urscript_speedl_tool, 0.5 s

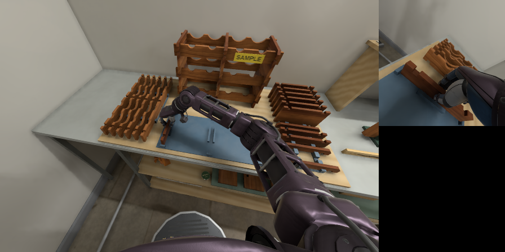R -98 488 401, -3 100 1, -98 -3 20, 6, tips 13 30 104, 20 49 105, 6 49 105, -9 36 48, -17 32 48. Base. Head -3 51. Camera 1340, 0 78 63, 100 0 0

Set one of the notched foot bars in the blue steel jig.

speedl(in_tool([0.000, 0.000, 0.009, 0.00, 0.00, 0.00]), a=5)
rq_move(202)
set_thumb([-0.010, -0.065, 0.021])
set_index([0.004, 0.031, 0.008])
set_middle([0.005, 0.032, 0.012])
set_ring([0.000, 0.000, 0.000])
set_little([-0.001, -0.005, 0.004])
set_base([0.000, 0.000, 0.000])
set_head([0.00, 0.00])
